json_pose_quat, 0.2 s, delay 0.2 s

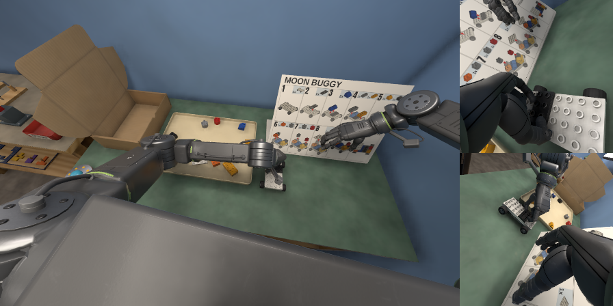R 489 -283 129, 0 0 -100, -11 99 0, 80, tips 13 -7 104, 18 85 106, 3 85 106, -11 86 102, -23 83 88. L 411 -93 37, -2 -3 -100, -79 62 0, 17, tips 13 -19 91, 14 -58 92, 5 -38 53, -9 -36 47, -19 -35 43. Camera 120 14 577, 50 12 -86, 23 -97 0
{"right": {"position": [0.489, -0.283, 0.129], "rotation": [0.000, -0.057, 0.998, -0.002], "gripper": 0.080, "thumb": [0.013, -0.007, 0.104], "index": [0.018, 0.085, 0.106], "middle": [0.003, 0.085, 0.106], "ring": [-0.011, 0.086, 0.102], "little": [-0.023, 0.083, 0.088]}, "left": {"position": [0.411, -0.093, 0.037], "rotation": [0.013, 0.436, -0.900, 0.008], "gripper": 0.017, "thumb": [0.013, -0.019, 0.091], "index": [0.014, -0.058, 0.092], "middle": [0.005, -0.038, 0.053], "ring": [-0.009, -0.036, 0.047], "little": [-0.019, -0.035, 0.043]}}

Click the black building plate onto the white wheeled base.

{"right": {"thumb": [0.013, -0.007, 0.105], "index": [0.018, 0.086, 0.105], "middle": [0.003, 0.086, 0.106], "little": [-0.023, 0.085, 0.087]}, "left": {"position": [0.411, -0.093, 0.038], "rotation": [0.013, 0.437, -0.899, 0.008], "gripper": 0.022, "thumb": [0.013, -0.016, 0.091], "index": [0.014, -0.061, 0.091], "ring": [-0.009, -0.037, 0.046], "little": [-0.019, -0.035, 0.042]}}
